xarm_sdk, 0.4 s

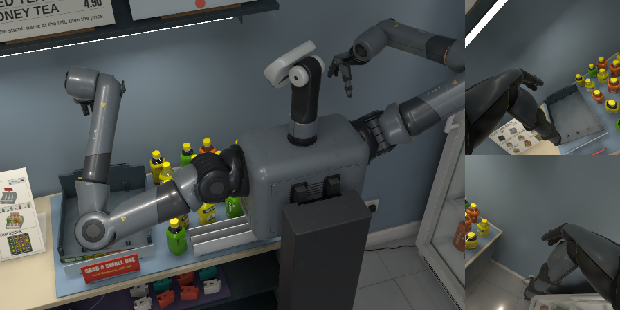R 440 -299 497, 0 0 -100, 100 -1 0, 96, tips 17 -13 122, 29 106 123, 6 107 125, -18 107 121. L 405 452 560, 0 0 -100, -100 0 0, 96, tips 17 13 122, 29 -106 123, 6 -107 125, -13 -40 67. Camera -858 415 1476, 73 -19 -66, -28 -96 -3
right.set_servo_cartesian([440.4, -299.0, 496.5, 179.8, 0.0, 89.6])
right.set_gripper_position(850)
right.move_thumb(16.9, -12.7, 121.9)
right.move_index(29.1, 106.0, 123.5)
right.move_middle(5.6, 107.0, 124.6)
right.move_ring(-18.0, 106.8, 121.1)
left.set_servo_cartesian([404.6, 451.8, 560.1, 180.0, 0.0, -90.0])
left.set_gripper_position(850)
left.move_thumb(16.8, 13.0, 121.8)
left.move_index(29.1, -106.0, 123.5)
left.move_middle(5.6, -106.9, 124.6)
left.move_ring(-13.1, -40.1, 66.6)

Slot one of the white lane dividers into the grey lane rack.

right.set_servo_cartesian([440.3, -299.1, 497.2, 179.8, 0.1, 89.7])
right.move_thumb(16.8, -12.7, 121.9)
left.set_servo_cartesian([412.9, 445.1, 529.0, 180.0, 0.0, -90.0])
left.set_gripper_position(747)
left.move_thumb(16.9, 2.9, 123.5)
left.move_index(28.0, -95.6, 124.6)
left.move_middle(5.6, -96.0, 124.6)
left.move_ring(-13.0, -39.8, 66.6)
